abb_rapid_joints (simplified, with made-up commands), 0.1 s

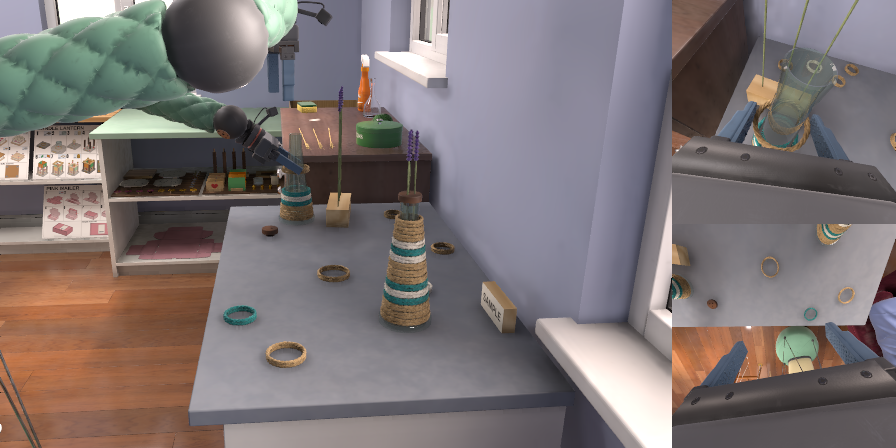R joints 104 28 -85 99 -76 99 -107, 740 -2 414, 0 0 -100, 0 -100 0, 110. L joints 83 69 -96 107 42 -34 -127, 877 424 154, 80 -17 -58, -21 -98 0, 74. Torso joints 626. Base. Camera 462 -1205 574, 29 90 -33, 95 -31 0
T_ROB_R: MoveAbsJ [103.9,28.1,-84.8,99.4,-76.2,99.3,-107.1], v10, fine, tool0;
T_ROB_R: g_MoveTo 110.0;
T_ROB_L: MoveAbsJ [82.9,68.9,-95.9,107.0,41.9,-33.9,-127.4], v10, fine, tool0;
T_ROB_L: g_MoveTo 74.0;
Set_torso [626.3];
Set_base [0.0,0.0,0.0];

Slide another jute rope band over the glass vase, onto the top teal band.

T_ROB_L: MoveAbsJ [79.6,68.2,-95.5,105.9,37.6,-32.3,-124.5], v300, fine, tool0;
T_ROB_L: g_MoveTo 64.1;
